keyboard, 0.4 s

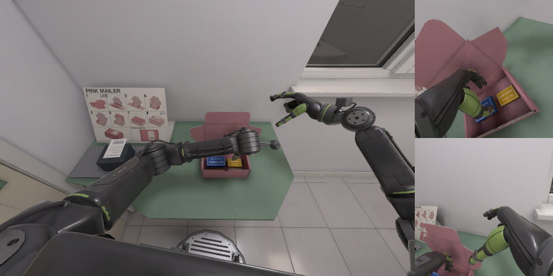R 267 335 436, -76 61 22, 0 -34 94, 96, tips 15 -12 123, 24 106 124, 6 106 125, -10 40 66, -21 39 60. L 113 507 363, -10 99 1, 0 1 -100, 53, tips 15 -13 124, 23 -81 126, 6 -81 126, -10 -41 62, -22 -40 56. Base. Head 9 49. Camera 1404, 0 75 66, 100 0 0

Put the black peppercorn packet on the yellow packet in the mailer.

R> a1 L> a91 r11 s5 l1 x1 ring 0 0 3 little 1 0 2
